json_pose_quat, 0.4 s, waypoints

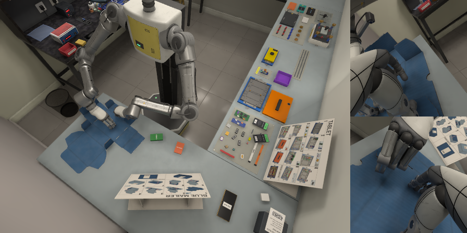R 563 -53 16, 2 3 -100, 3 100 3, 104, tips 9 -11 132, 25 111 135, 6 113 135, -11 113 131. L 471 4 21, 3 -20 -98, -13 97 -20, 28, tips 15 -19 122, 17 -80 123, 7 -47 80, -11 -44 71. Base. Camera 753 657 1092, -40 -28 -87, -57 82 0
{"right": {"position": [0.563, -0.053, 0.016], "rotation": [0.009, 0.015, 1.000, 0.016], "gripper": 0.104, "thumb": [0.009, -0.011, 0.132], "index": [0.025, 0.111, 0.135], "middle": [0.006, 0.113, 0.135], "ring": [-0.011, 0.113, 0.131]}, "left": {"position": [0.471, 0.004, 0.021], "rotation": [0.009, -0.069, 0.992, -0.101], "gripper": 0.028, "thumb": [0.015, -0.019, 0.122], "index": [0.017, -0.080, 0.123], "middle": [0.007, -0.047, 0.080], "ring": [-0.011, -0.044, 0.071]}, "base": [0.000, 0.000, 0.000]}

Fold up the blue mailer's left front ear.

{"right": {"position": [0.563, -0.053, -0.002], "rotation": [0.001, 0.017, 1.000, 0.008], "gripper": 0.092, "thumb": [0.010, -0.006, 0.133], "index": [0.025, 0.113, 0.134], "middle": [0.003, 0.114, 0.137], "ring": [-0.011, 0.114, 0.131]}, "left": {"position": [0.473, 0.010, 0.030], "rotation": [0.007, -0.069, 0.992, -0.103], "gripper": 0.026, "thumb": [0.015, -0.021, 0.123], "index": [0.016, -0.080, 0.123]}}
